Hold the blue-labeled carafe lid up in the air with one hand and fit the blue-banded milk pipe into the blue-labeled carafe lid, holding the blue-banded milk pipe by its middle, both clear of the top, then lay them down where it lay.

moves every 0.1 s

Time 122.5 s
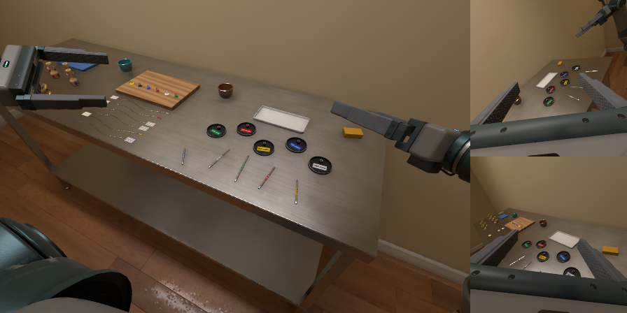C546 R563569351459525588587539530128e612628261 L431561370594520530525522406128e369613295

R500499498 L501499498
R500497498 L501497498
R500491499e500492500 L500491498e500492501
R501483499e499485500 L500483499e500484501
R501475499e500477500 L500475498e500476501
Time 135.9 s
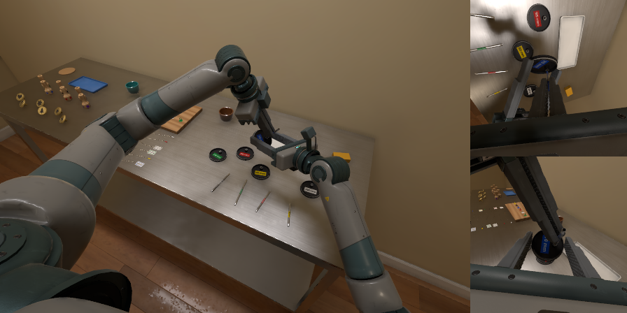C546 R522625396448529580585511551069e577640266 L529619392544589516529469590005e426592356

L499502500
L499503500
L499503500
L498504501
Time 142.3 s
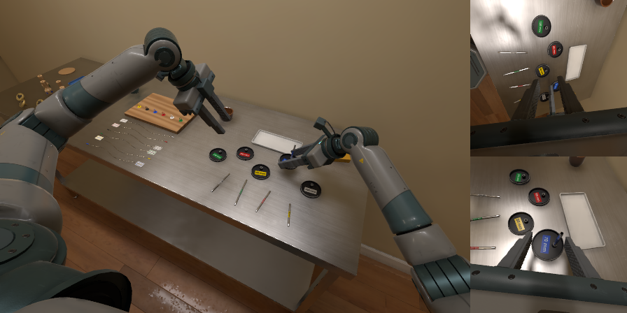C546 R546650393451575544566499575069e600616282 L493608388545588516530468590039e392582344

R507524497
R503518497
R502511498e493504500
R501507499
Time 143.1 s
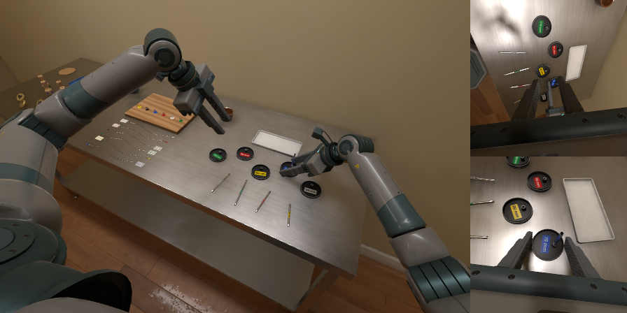C546 R548659393451576542565499576069e598619281 L493608388545588516530468590039e392582344

R501501499500500499513
hold
R500501498
R500501498500500500500
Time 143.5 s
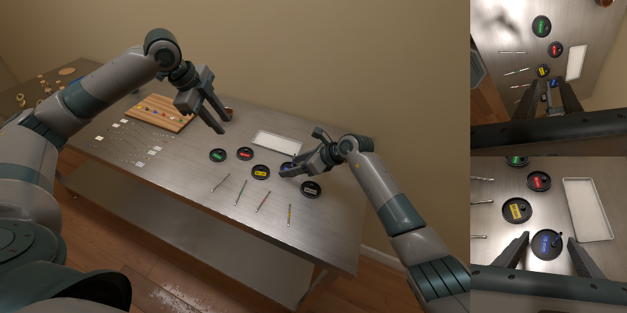C546 R548659393452577542565499576081e598618282 L493608388545588516530468590039e392582344

R500499497500500500504
R502493495
R506484492500500500503
R515471486
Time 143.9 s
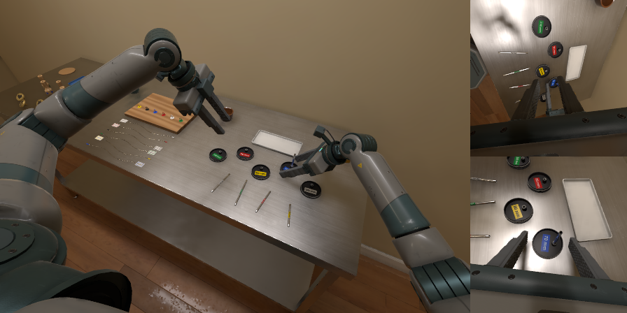C546 R549656391452577542565499576088e600618281 L493608388545588516530468590039e392582344

R523462479
R531457472
R534458469
R530467472e526495485
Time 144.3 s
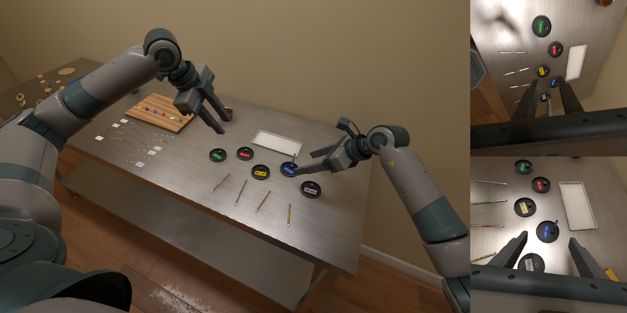C546 R560642383452577543565499576088e611616275 L493608388545588516530468590039e391582344

R521478480500499500503
R511489488
R504495495
hold
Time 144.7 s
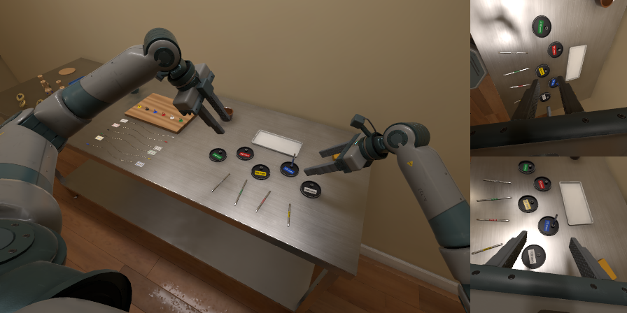C546 R564638379452577542565499576091e615615272 L493608388545588516530468590039e391582344

hold
hold
hold
hold
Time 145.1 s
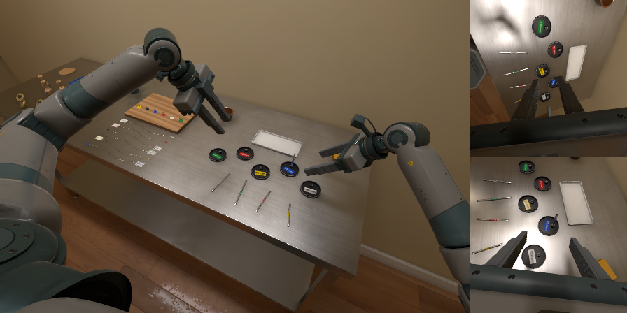C546 R564638379452577542565499576091e615615272 L493608388545588516530468590039e391582344

hold
hold
hold
hold
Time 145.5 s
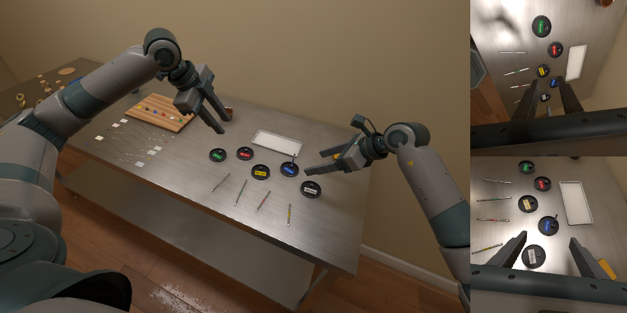C546 R564638379452577542565499576091e615615272 L493608388545588516530468590039e391582344

done
